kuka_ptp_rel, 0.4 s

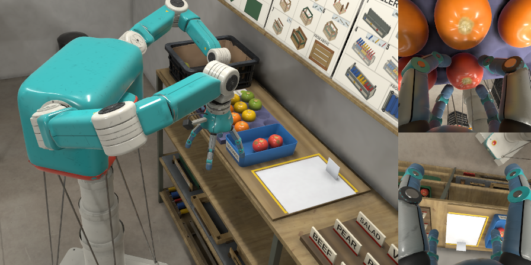R joints 111 57 -84 96 -64 92 151, 449 -177 285, 0 0 -100, 0 100 0, 126, tips 0 -73 123, 72 0 123, 0 72 123, -72 0 123. L joints 49 94 -62 124 -82 66 31, 335 373 58, -3 -20 -98, 99 -16 0, 53, tips 0 33 122, 33 0 123, 0 -33 123, -33 0 123. Torso joints 455. Base. Camera 605 -1138 1011, -17 80 -57, 97 23 4

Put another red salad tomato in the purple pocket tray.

L: PTP_REL {A1 3.57, A2 7.82, A3 4.74, A4 0.28, A5 8.99, A6 5.36, A7 -5.01}
L: GRIP(79.0)
L: SET_thumb({thumb_x 0.0, thumb_y 10.3, thumb_z 0.0})
L: SET_index({index_x 11.6, index_y 0.0, index_z 0.0})
L: SET_middle({middle_x 0.0, middle_y -11.5, middle_z 0.1})
L: SET_ring({ring_x -11.6, ring_y 0.0, ring_z 0.0})
